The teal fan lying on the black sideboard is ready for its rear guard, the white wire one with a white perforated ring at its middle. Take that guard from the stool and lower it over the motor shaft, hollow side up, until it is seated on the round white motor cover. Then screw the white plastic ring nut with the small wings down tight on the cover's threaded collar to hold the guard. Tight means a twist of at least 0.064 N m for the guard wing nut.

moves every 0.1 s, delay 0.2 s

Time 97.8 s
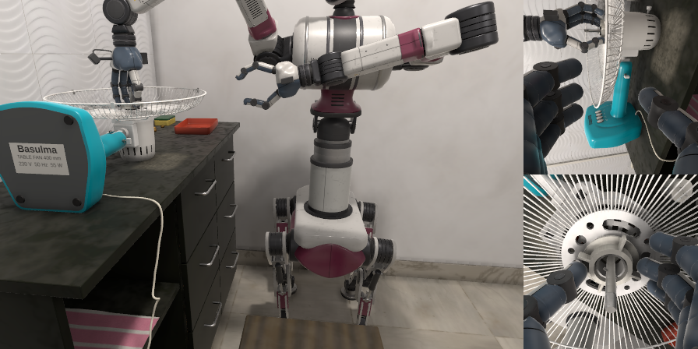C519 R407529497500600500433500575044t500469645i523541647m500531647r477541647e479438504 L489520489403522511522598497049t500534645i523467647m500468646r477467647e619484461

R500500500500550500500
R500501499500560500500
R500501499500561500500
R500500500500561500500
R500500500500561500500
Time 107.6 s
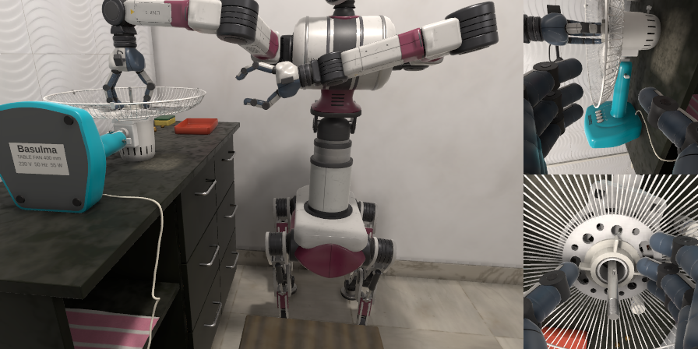C519 R407530496499600500402499481052t500462645i523541647m500531647r477541647e485479479 L489520488403522511522598497049t500534645i523467647m500468646r477467647e619484461

R499500502500502500500m500498498
R500500501500504500500m500499499
R500500501501505500500m500499500
R500500502501505500500m500500501
Rm500500502
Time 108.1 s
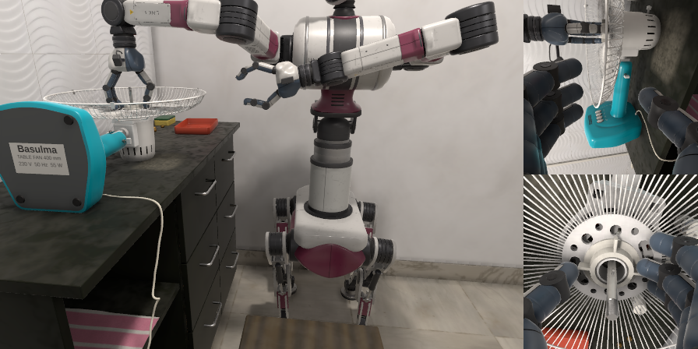C519 R407531496500600500401500485051t500462645i523541647m500531646r477541647e484479479 L489520488403522511522598497049t500534645i523467647m500468646r477467647e619484461

hold
Rm500499502
hold
R499500501500500500500t500498500i500498500m500506500r500497500
R500499501500495500500t500490500i500506500m500516499r500506500
R500497501500488500500t500489500i500507500m500519498r500507500
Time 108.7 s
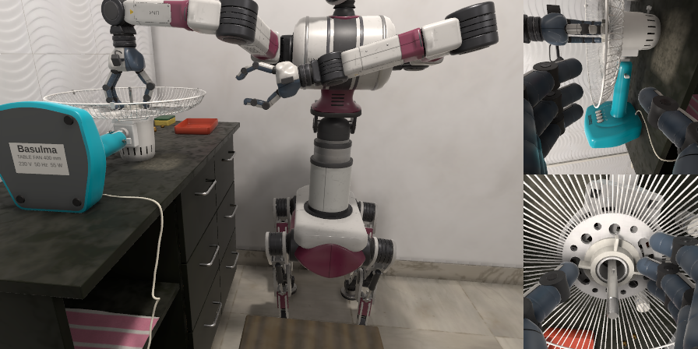C519 R407530497500600500401500487052t500462645i523541647m500531648r477541647e484479479 L489520488403522511522598497049t500534645i523467647m500468646r477467647e619484461

R500485501500488500500m500519498
R500470500m500507499
R502457502m500501500
R506451504m500497501
R518454511
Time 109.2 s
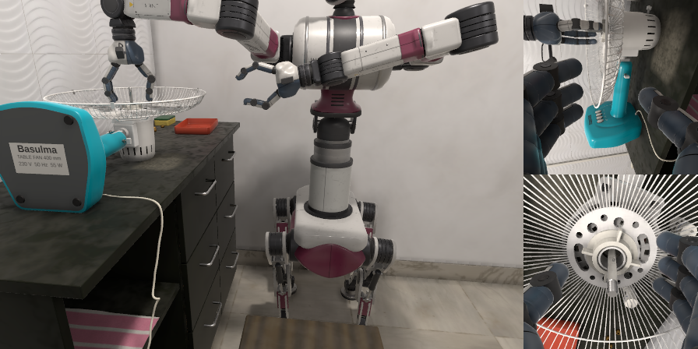C519 R407522497500600500404500474082t500452645i523547647m500551646r477547647e485472481 L489520488403522511522598497049t500534645i523467647m500468646r477467647e619484461

R530463518m500498500
R535473521e529474505
R532480520e527474507
R525485516
R518490511
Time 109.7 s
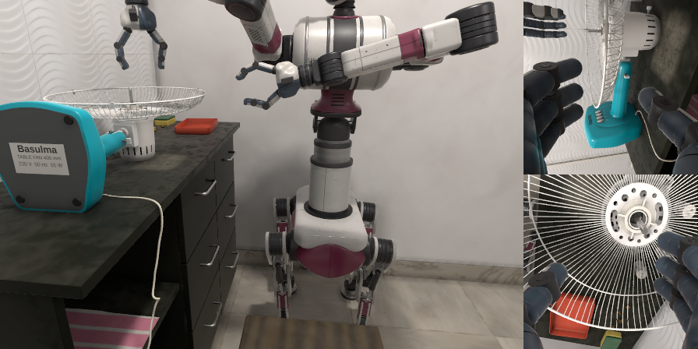C519 R419502505499600499403499474079t500451645i523548647m500547647r477548647e496459484 L489520488403522511522598497049t500534645i523467647m500468646r477467647e619485461

R510495506
hold
hold
hold
hold
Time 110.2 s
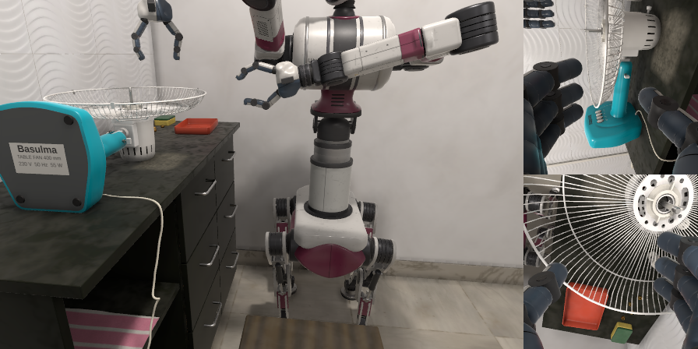C519 R426498509500600500404500474079t500451645i523548647m500547646r477548647e500457485 L489520489403522511522598497049t500534645i523467647m500468646r477467647e619484461

hold
hold
R500500500
hold
hold
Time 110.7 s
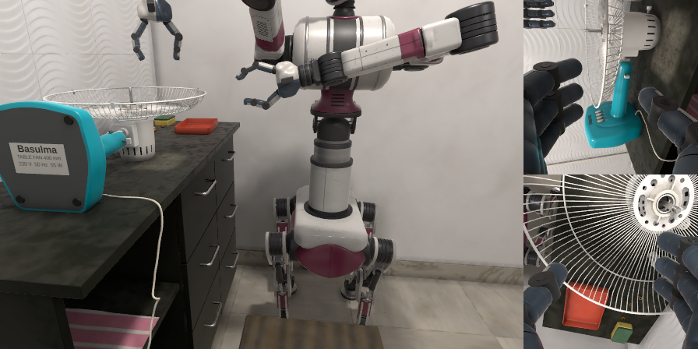C519 R426498509500600500403500474079t500451645i523548647m500547646r477548647e500457485 L489520488403522511522598497049t500534645i523467647m500468646r477467647e619484461

hold
hold
hold
hold
hold
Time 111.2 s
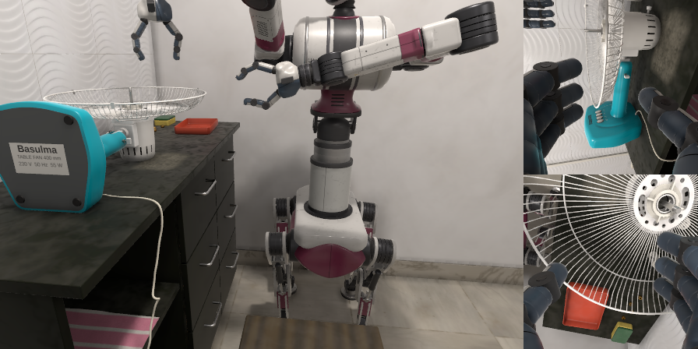C519 R426498509500600500403500474079t500451645i523548647m500547646r477548647e500457485 L489520488403522511522598497049t500534645i523467647m500468646r477467647e619484461

done
